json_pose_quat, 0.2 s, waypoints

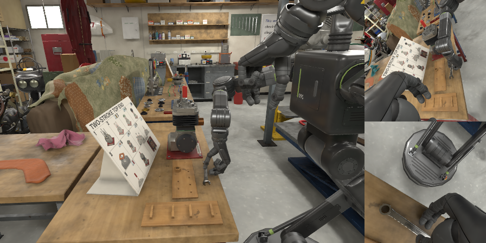R 423 1 23, 62 2 -79, -79 4 -61, 15, tips 14 31 124, 21 62 125, 5 61 125, -10 42 59, -22 41 54. L 348 330 386, 0 0 -100, -51 86 0, 34, tips 15 -22 124, 24 -71 125, 6 -71 125, -10 -40 66, -21 -39 60. Base. Camera 505 783 499, 3 -94 -33, -100 -2 -2
{"right": {"position": [0.423, 0.001, 0.023], "rotation": [0.241, -0.657, 0.680, -0.219], "gripper": 0.015, "thumb": [0.014, 0.031, 0.124], "index": [0.021, 0.062, 0.125], "middle": [0.005, 0.061, 0.125], "ring": [-0.010, 0.042, 0.059], "little": [-0.022, 0.041, 0.054]}, "left": {"position": [0.348, 0.330, 0.386], "rotation": [0.002, 0.262, -0.965, 0.001], "gripper": 0.034, "thumb": [0.015, -0.022, 0.124], "index": [0.024, -0.071, 0.125], "middle": [0.006, -0.071, 0.125], "ring": [-0.010, -0.040, 0.066], "little": [-0.021, -0.039, 0.060]}, "base": [0.000, 0.000, 0.000]}

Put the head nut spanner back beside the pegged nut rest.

{"right": {"position": [0.414, 0.001, 0.031], "rotation": [0.240, -0.657, 0.680, -0.219], "gripper": 0.020, "thumb": [0.015, 0.028, 0.124], "index": [0.023, 0.065, 0.125], "middle": [0.006, 0.065, 0.125], "ring": [-0.010, 0.040, 0.064], "little": [-0.021, 0.039, 0.058]}, "left": {"rotation": [0.001, 0.262, -0.965, 0.001], "thumb": [0.015, -0.023, 0.124]}}
